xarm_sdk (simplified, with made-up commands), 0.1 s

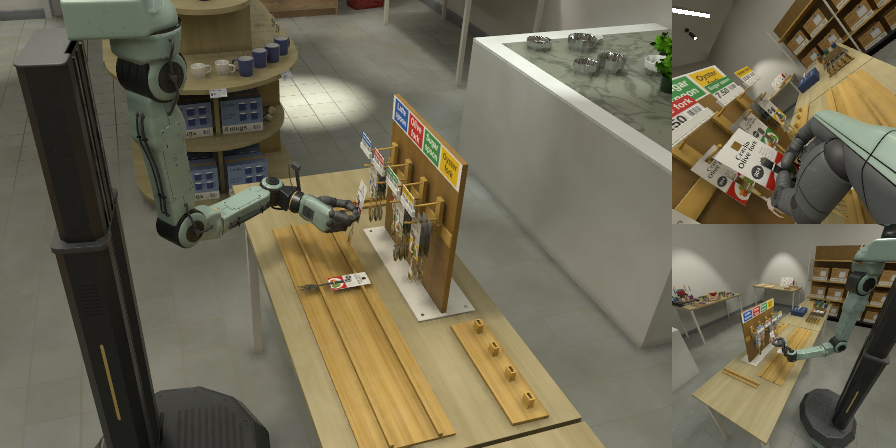R 579 147 192, 98 9 -16, 8 -100 -5, 0, tips 22 44 129, 25 67 130, 8 53 76, -14 51 68. Base. Camera 227 -1398 1201, 15 82 -55, 99 -17 2
arm.set_servo_cartesian([579.0, 146.6, 192.0, -162.0, -80.0, -13.2])
arm.set_gripper_position(0)
arm.move_thumb(22.2, 43.7, 128.7)
arm.move_index(24.9, 67.4, 130.3)
arm.move_middle(8.4, 53.2, 75.9)
arm.move_ring(-13.7, 50.9, 68.2)
base.move(0.0, 0.0, 0.0)

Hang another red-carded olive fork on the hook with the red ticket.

arm.set_servo_cartesian([594.4, 142.7, 203.7, -118.0, -86.1, -57.4])
arm.set_gripper_position(4)
arm.move_thumb(23.3, 49.8, 125.7)
arm.move_index(25.9, 61.5, 127.3)
arm.move_middle(8.4, 53.2, 75.8)
arm.move_ring(-13.6, 50.6, 68.8)
base.move(0.1, 0.0, 0.0)
